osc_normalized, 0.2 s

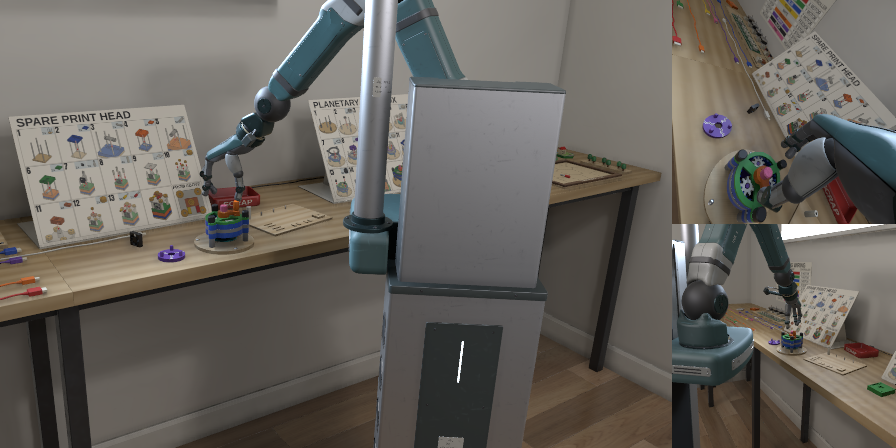R 236 488 124, 0 0 -100, 37 93 0, 61, tips 17 8 125, 19 92 128, 6 77 122. Base. Camera -1191 221 558, 94 1 -33, 2 -100 4

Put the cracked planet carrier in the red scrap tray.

[0.000, 0.000, 0.000, 0.000, 0.000, 0.000, -1.00, -0.002, -0.021, -0.007, 0.014, 0.025, -0.008, 0.001, 0.028, 0.002, 0.000, 0.000, 0.000]
